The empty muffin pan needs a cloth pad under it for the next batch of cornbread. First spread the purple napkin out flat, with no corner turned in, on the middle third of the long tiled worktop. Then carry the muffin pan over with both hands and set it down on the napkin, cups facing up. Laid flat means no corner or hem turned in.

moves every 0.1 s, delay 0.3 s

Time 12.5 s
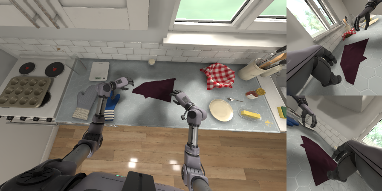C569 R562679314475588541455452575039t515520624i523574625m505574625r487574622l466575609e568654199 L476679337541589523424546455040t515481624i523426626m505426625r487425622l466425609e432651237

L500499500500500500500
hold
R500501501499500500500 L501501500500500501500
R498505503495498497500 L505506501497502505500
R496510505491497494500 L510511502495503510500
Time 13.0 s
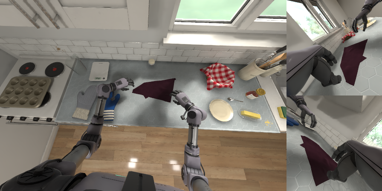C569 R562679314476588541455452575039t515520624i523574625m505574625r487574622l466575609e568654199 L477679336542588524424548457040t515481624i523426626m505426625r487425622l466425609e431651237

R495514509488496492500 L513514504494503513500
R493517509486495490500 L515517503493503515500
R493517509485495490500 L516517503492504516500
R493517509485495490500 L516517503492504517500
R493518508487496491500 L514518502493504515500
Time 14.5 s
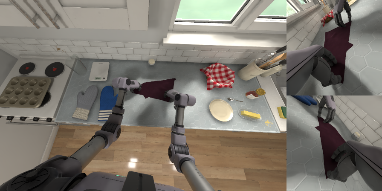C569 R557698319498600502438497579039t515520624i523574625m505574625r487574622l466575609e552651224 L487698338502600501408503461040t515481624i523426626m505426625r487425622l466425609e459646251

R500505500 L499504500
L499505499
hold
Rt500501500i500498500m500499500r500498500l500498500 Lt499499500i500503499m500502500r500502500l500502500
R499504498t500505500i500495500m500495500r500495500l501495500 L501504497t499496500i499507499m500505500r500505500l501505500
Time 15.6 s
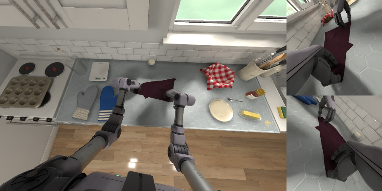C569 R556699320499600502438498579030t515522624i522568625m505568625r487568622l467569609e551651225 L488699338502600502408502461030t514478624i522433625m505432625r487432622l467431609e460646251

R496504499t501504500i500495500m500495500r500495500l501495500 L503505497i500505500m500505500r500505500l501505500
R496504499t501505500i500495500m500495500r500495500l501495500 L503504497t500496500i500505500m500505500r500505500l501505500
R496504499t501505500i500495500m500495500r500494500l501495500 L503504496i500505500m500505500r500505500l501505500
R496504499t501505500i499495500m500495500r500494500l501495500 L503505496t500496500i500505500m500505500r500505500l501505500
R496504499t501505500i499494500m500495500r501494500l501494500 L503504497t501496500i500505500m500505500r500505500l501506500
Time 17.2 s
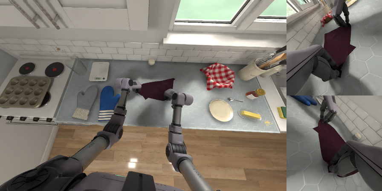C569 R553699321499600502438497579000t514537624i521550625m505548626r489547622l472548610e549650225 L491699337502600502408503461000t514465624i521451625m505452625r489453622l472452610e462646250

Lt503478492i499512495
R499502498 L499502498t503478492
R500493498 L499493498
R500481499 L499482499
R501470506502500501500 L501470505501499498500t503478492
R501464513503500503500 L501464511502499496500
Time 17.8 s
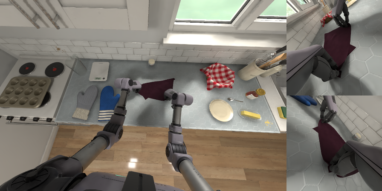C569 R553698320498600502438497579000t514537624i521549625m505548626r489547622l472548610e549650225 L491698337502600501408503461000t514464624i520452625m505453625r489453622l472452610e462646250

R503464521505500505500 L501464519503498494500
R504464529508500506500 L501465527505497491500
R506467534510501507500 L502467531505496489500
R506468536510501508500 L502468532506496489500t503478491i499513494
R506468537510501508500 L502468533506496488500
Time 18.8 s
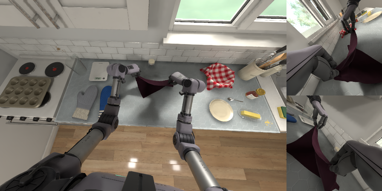C569 R556664347480594527443467575000t514537624i521549625m505548626r489547622l472548610e561642243 L493664361528594517417533455000t514463624i521451625m505453625r489453622l472452610e454638266

R505469536511501508500 L502469532506496488500
R505469536511501508500 L502469533506496489500
R505468537511501508500 L503469533507496489500
R505471534510501507500 L502471531506496489500
R505476529508501506500 L501475526505497490500
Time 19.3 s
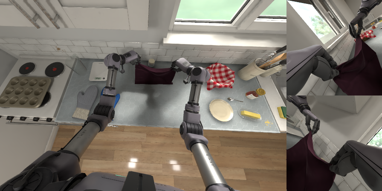C569 R558649365468585542449447568000t514537624i521549625m505548626r489547622l472548610e567634254 L495649377544585530428553455000t514463624i521450625m505452626r489453622l472452610e451631274

R503480524507501505500 L501480521505497493500
R501489513 L501489511503498496500
R501497504
hold
L500501500
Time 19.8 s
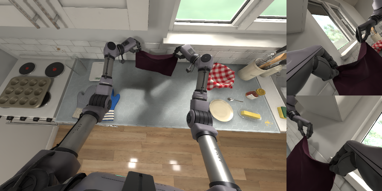C569 R560633384458571556458430558000t514537624i521549625m505548626r489547622l472548610e572618266 L496633394556572542443570457000t514463624i521450625m505452626r489453622l472452610e449619285

hold
hold
hold
hold
R499500500
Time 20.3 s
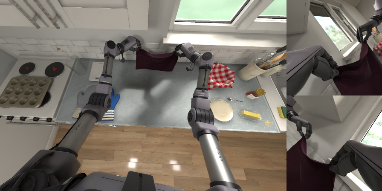C569 R560633384459571557458430558000t514537624i521549625m505548626r489547622l472548610e572618267 L496633394557571542443570457000t514463624i521450625m505452626r489453622l472452610e449619285

hold
hold
hold
hold
hold
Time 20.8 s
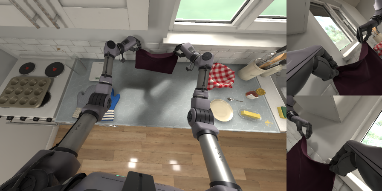C569 R559633384459571557458430558000t514537624i521549625m505548626r489547622l472548610e571618266 L496633394557571542443570457000t514463624i521450625m505452626r489453622l472452610e449619285

hold
hold
hold
hold
hold
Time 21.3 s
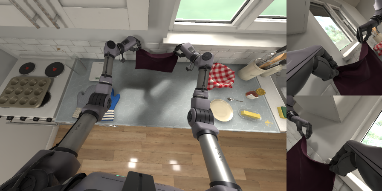C569 R559633384459571556458430558000t514537624i521549625m505548626r489547622l472548610e571618266 L496633394557571542443570457000t514463624i521450625m505452626r489453622l472452610e449619285

hold
hold
hold
hold
hold
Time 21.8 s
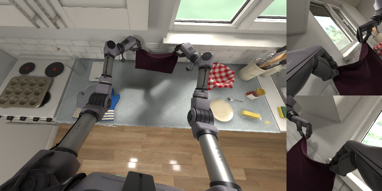C569 R559633384459571557458430558000t514537624i521549625m505548626r489547622l472548610e571618266 L496633394557571542443570457000t514463624i521450625m505452626r489453622l472452610e449619285

hold
hold
hold
hold
hold
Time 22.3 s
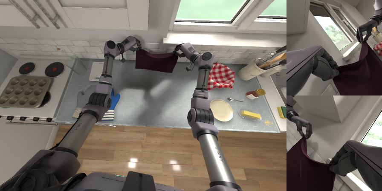C569 R559633384459571556458430558000t514537624i521549625m505548626r489547622l472548610e571618266 L496633394557571542443570457000t514463624i521450625m505452626r489453622l472452610e449619285

hold
hold
hold
hold
hold
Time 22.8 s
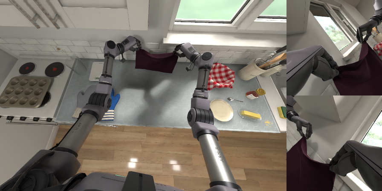C569 R559633384459571556458430558000t514537624i521549625m505548626r489547622l472548610e571618266 L496633394557571542443570457000t514463624i521450625m505452626r489453622l472452610e449619285

hold
B500496501
B501486505
R501500500 B502471510
B502457514
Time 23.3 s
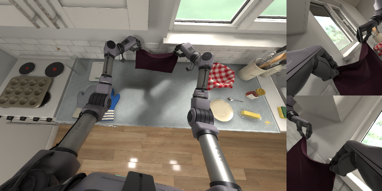C569 R559633384459571557458430558000t514537624i521549625m505548626r489547622l472548610e571618266 L496633394557571542443570457000t514463624i521450625m505452626r489453622l472452610e449619285

B503446517
B503441519
B504439520
B503443519
B503448517
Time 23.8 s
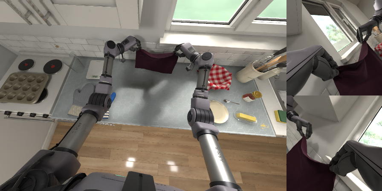C569 R560633384459571557458430558000t514537624i521549625m505548626r489547622l472548610e571618267 L496633394557571542443570457000t514463624i521450625m505452626r489453622l472452610e449619285

B502458513
B502471509
B501486505
hold
hold
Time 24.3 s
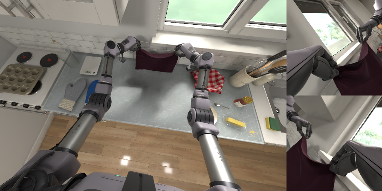C569 R560633384459571556458430558000t514537624i521549625m505548626r489547622l472548610e572618267 L496633394557571542443570457000t514463624i521450625m505452626r489453622l472452610e450619285

hold
hold
hold
hold
R498506487499500499500 L498506487499500501500
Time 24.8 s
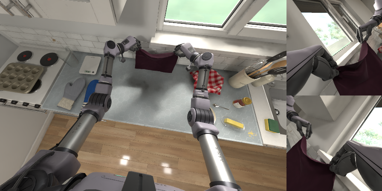C569 R559633384459571556458430558000t514537624i521549625m505548626r489547622l472548610e571618267 L496633394557571542443570457000t514463624i521450625m505452626r489453622l472452610e449619285

R496512474 L496512473499500502500
R493520461497500499500 L494520460498500502500
R492520458497500498500 L494520458498500503500
R492520456497500498500 L494520456498501503500
R492522455497500498500 L494522454498501503500
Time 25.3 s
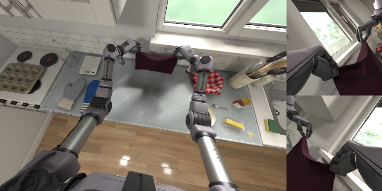C569 R558636377459573555458431559000t514537624i521549625m505548626r489547622l472548610e570629258 L495636386555573541442569456000t514463624i521450625m505452626r489453622l472452610e448630276

R492524455497499497500 L493524454497501504500
R492525458496499497500 L494524457496501504500
R492528460494499496500 L495528460496501506500
R493532462493498495500 L495532462495502507500
R494534464492497494500 L495533464494502508500
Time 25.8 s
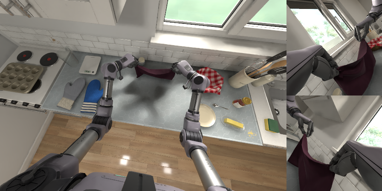C569 R555648353463578551454437563000t514537624i521549625m505548626r489547622l472548610e566645237 L491648362550578538437563454000t514463624i521450625m505452626r489453622l472452610e446645255

R494534465492498494500 L495533465494502508500
R493534465492498494500 L495534464494503508500
R493534465492498494500 L495534464494503508500
R493533466492498494500 L495534465495502508500
R494533466491497494500m500492496 L496533465494502509500
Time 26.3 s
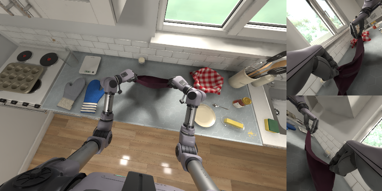C569 R552664334470586541447449568000t514537624i521549625m505548626r489547622l472548610e561651223 L489663344541586530429551451000t514463624i521450625m505452626r489453622l472452610e446651241

R494529469490497495500 L496528469492503509500
R495523474488496494500 L497522474491504509500
R495515480486495494500 L498516480489505510500
R496510484484494494500 L499511484487506511500
R497507487483494495500 L499507487486506510500
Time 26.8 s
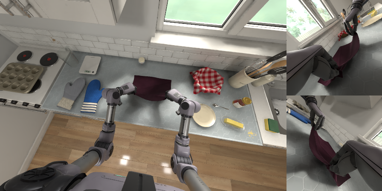C569 R549681315478594526440466572000t514537624i521549625m505548626r489547622l472548610e554654211 L486681324529594517421533449000t514463624i521450625m505452626r489453622l472452610e449654227

R497506487483494495500 L499506487486506510500
R496507486483494495500 L499507486486506511500
R496507487484494495500 L500506486486506511500
R497506489486495495500 L499505488487505509500
R497504491488496496500 L499505490490504507500
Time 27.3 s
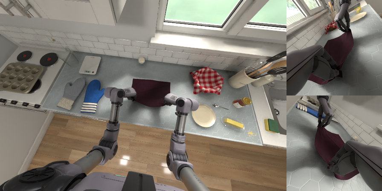C569 R547688304488599493429496571000t514538624i521549625m505549626r489547622l472548610e548652218 L484688313509599490411504454000t514463624i521450625m505452626r489453622l472452610e458653231

R498502494493497498500 L499503495494503504500
R500500498497499499500 L500501498
hold
hold
hold
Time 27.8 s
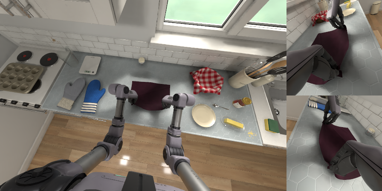C569 R546690298496596473425514564000t514538624i521549625m505549626r489547622l472548610e545651223 L483691308496596473409485462000t514463624i521450625m505452626r489453622l472452610e462651235

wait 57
R500508501496500501500 L501507501496500501500
R500514503494500501500 L501513503494499501500
R500514506500500501500 L501514505500499499500
R498512506509500500500 L501512505508499497500
R498511503514500499500 L502510503514500497500
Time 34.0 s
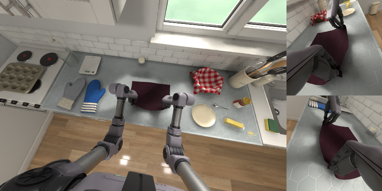C569 R546693298495595469425517564000t514538624i521549625m505549626r489547622l472548610e546650225 L484693308495595469409483462000t514463624i521450625m505452626r489453622l472452610e462650237

R498508503517501498500 L502508503517500497500
R499506502519500497500 L502507502518500497500
R499506501517500497500 L500506501517500497500
R499505500511500498500 L500504500511500498500
R500504499m500493497l500501500 Lt503479492i499514494
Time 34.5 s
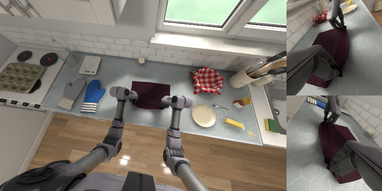C569 R546698302496599485425507566000t514538624i521549625m505549626r489547622l472548610e545652219 L485698311499599485409493460000t514463624i521450625m505452626r489453622l472452610e461652231

R501504498t502511496i500498499m500502499r499508501l499505500 L499503499t502489495i500504498m500497499r499492501l498492501
R501504497t501491500i502517502m500516501r498521501l496520502 L497503497t501509500i501484502m500484501r498480501l496482502
R502504495t501477500i502526500m500528501r497531501l494527501 L497503496t501523501i503473501m500472502r497471500l494472500
R502504495t501473501i503528500m500529500r498521499 L496503496t501527501i503471500m500472500r498480499l496481499
R503504494t500476500i502524498m500523498 L496503495t500520500i502475498m500478498r499490499
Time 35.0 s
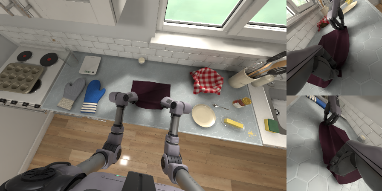C569 R546699303499600502425497566000t514538624i521550625m505549626r489549622l471549610e542653212 L485699312502600501409503459000t514462624i521450625m505451625r489451622l471450610e461653224

R503504493t500482499m500514497r500505499l499507499 L496503495t500514499i501488498m500487498r499493499l499493499
R503504493t500486499i500502500m500502500l499505499 L496503495t500509500i500498500m500498500
R503504493i500498501m500496501 L496503495t500506500i500503501m500503501
R503503493t501507501i500496501m500499501r500499500l500500499 L495503495t500498501i500502501m500500501r500501500l500500499
R503503493t501519500i499493500m500499500 L495503495t501486500i500505500m500501500l500502500
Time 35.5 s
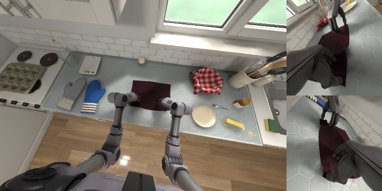C569 R547699301499600502425498566060t515510623i524583624m505586624r486579622l465579610e543653210 L483699310502600501409502459058t515489624i524416625m505416624r486421622l465421610e459654222

R503503494t502527498i499490499m500498500l500499500 L495503495t501477498i499509499m500502499r500502500
R503503494t502524497i499491499m500496499r500498500l500498500 L495503495t502475496i499510499m500505499r500502500l500502500
R504503494t501513498i499493499m500494499r500495500l501495500 L495503495t500507500i500497500m500501500r500498500l500498500
R505502494t500502500m500494500r501492500l502492500 L495502496t500519502r500498500
R504502493t499496502i500497500r501492500 L494502496t499517502i501493500
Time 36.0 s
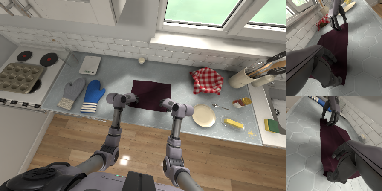C569 R549699298499600502425498566035t515527622i523573625m505581625r486579622l465579609e545654207 L481699308502600501409502459038t515475623i523425625m505419625r486421621l465421609e457654221

R504502493t499495502r501494500l501495500 L494502495t499512501i500497500
R505502493t500495502m500499501l501497500 L494503495t499509501i500499500
R505502494t500495502r500498500l501497500 L494503496t499509501i500501500
R503503495t500495501m500499500r500498500 L496503496
Ri500500501m500498500l500498500
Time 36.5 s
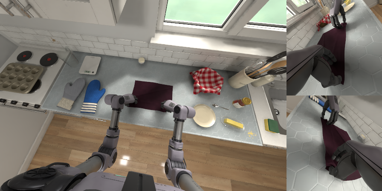C569 R551699296498600502425497566025t515532622i523569624m505575625r487569622l467570609e548655204 L478699307502600501409502459050t515485624i524419625m505420625r486420621l465419609e454654219

Rt500495501r500498500 Lt500504500
R500503498 Lt501504500
hold
R500500498t499496501l500499500 L499500498t501503500
R500487498 L499488498
R500474499498502501500 L499474499499498499500t500499500i500502500m500502500r500502500l500502500
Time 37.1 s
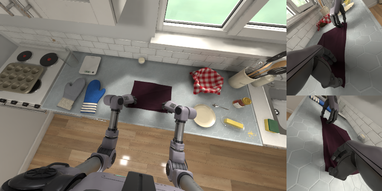C569 R552699295498600503425497566026t516530623i522568625m505574625r488566622l468567609e548655204 L477699306502600501409502459054t514488624i524420625m505420625r486420621l465419609e453655218

R502470501495508503500t500498501m500499500r500501500l500501500 L499469502495492498500t500493500i500505500m500505500r500505500l501505500
R503475500490515506500t500497501i500502500r500504500l499504500 L497475501489485498500t500489500
R504481500486521508500t500497500m500498500r500505500l499505500 L496481501484479497500t500489500i500505500m500505500r500505500l501505500
R505486501484525509500t500498500l499504500 L496485502482475496500t500496500i500504500m500505500r500505500l501505500
R505488501484526510500 L495487503481474496500t500497500i500504500
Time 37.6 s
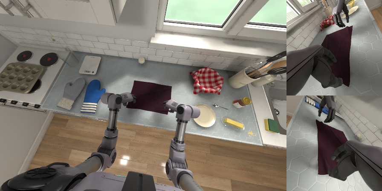C569 R552688294494600495433500574031t515525624i522569625m505572625r487567622l468568609e548654206 L476688306504600494414500449045t515484625i523424625m505424625r487424622l466423609e454654220

R506487501484526510500 L495488503482474496500t500497499i500501500m500501500
R506486503484527509500 L496486505483473497500t500489498i500505500m500502500
R506485504485528509500 L496486505483472497500t500499500i500500501m500500501
R506485504485528508500 L495486506483472497500t500494499i500504500m500502500
R507486504485528508500 L494486507484472497500t500505501i500499500m500499500
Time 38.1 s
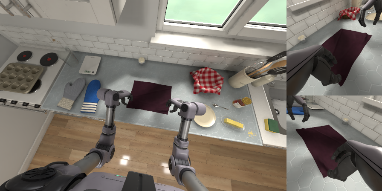C569 R554680294469592475474517595033t515523624i523571625m505571625r487571622l467572609e553654210 L475680306521592467446483417031t515475624i523429625m505429625r487429621l467428609e451654226

R508486506486529508500 L494486508484471496500
R509487507487529508500 L494488508484471496500m500499500
R509490507487529507500 L494491509485472497500
R509492507487529507500 L493492510486471498500
R510494507488529507500 L492494511486471498500
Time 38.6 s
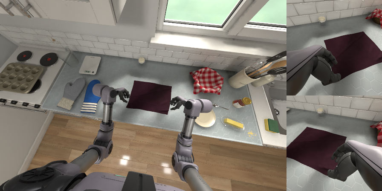C569 R557672296445580475516540590033t515523624i523571625m505571625r487571622l467572609e557654214 L473672309545579459488460409032t515476624i523429625m505429625r487429621l467428609e448654230

R512496507488530507500 L491496511487470497500
R513498508489530506500 L491498511487470497500
R513499507489530506500 L491499511488470498500
R514499507490530506500 L489500512488470498500
R515500507490529506500 L488500511489471498500
